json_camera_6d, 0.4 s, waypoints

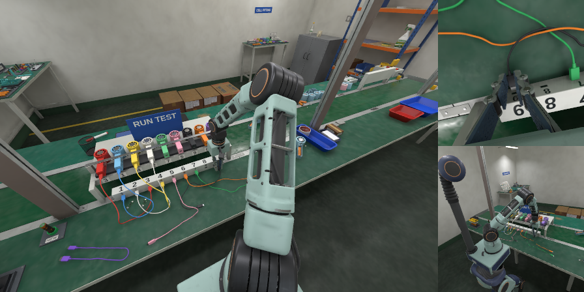R -4 111 885, -1 73 68, -91 28 -31, 15. Base. Camera 718, 0 -74 -67
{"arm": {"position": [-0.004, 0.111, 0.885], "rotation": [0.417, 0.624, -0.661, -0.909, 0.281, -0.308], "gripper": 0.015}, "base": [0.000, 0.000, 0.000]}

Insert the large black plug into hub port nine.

{"arm": {"position": [-0.005, 0.106, 0.890], "rotation": [0.425, 0.627, -0.653, -0.905, 0.289, -0.311], "gripper": 0.007}, "base": [0.000, 0.000, 0.000]}
